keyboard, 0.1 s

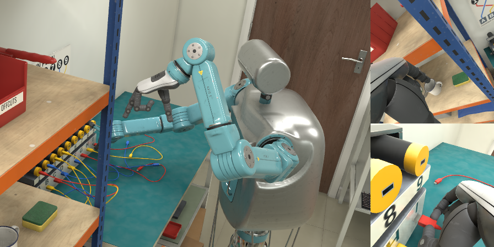R -220 1126 1864, -48 87 13, 28 1 96, 4, tips 18 33 106, 18 59 108, 6 46 62. L -14 597 1175, 0 100 0, 100 0 9, 72, tips 15 12 123, 16 -105 124, 6 -44 74. Base. Camera 1938, 7 46 89, 99 -14 0

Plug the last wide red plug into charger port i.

R> a1 f1 k1 x4
